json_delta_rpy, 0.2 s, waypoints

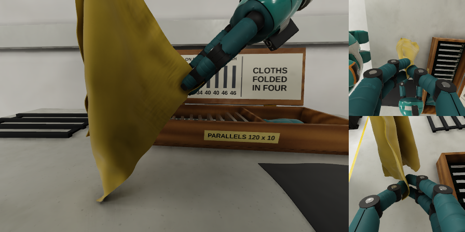R 412 2 170, -1 72 -69, 100 0 -1, 0, tips 0 -7 147, 12 5 147, -12 4 148. L 385 124 351, 1 0 -100, 100 0 1, 0, tips 0 8 146, 12 -3 147, -12 -6 147. Base. Head 5 16. Camera 198 8 176, 96 8 -28, 9 -100 0

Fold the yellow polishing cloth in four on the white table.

{"right": {"position": {"x": -4.2, "y": -11.5, "z": 9.9}, "rotation": {"roll": -4.6, "pitch": -0.1, "yaw": 0.0}, "thumb": {"thumb_x": 0.0, "thumb_y": 11.5, "thumb_z": -5.0}, "index": {"index_x": 0.0, "index_y": -7.9, "index_z": -3.5}, "middle": {"middle_x": 0.0, "middle_y": -11.0, "middle_z": -5.0}}, "left": {"position": {"x": -3.8, "y": 5.5, "z": -4.8}, "thumb": {"thumb_x": 0.0, "thumb_y": -11.0, "thumb_z": -5.0}, "index": {"index_x": 0.0, "index_y": 8.8, "index_z": -4.0}, "middle": {"middle_x": 0.0, "middle_y": 9.4, "middle_z": -4.1}}, "base": {"forward": 0.0, "left": 0.1, "turn_left": 0.0}}
